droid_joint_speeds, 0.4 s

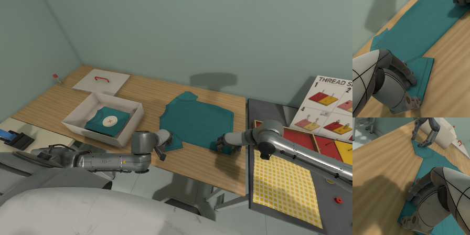R joints 40 56 -66 122 72 -50 -25, 472 -131 17, 0 -2 -100, 0 100 -2, 32, tips 15 26 134, 24 75 135, 7 74 135, -11 75 132. L joints 9 48 -61 138 -2 -78 62, 399 169 17, -2 0 -100, -97 24 2, 26, tips 15 -30 134, 25 -72 135, 6 -72 135, -11 -73 131. Torso joints 743. Base. Head 18 52. Camera 125 23 655, 59 19 -79, 31 -95 0

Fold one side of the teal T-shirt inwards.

[0.01, -0.01, -0.01, 0.00, -0.03, -0.01, 0.02, 0.76, 0.003, 0.013, 0.000, 0.000, -0.011, 0.000, 0.000, -0.009, -0.002, 0.000, -0.012, 0.000, 0.00, 0.00, 0.00, 0.00, 0.00, 0.00, 0.00, 0.83, 0.002, -0.016, 0.000, -0.002, 0.011, 0.002, 0.000, 0.011, 0.002, 0.000, 0.012, 0.000, -0.001, 0.000, 0.000, 0.000, 0.00, 0.00]
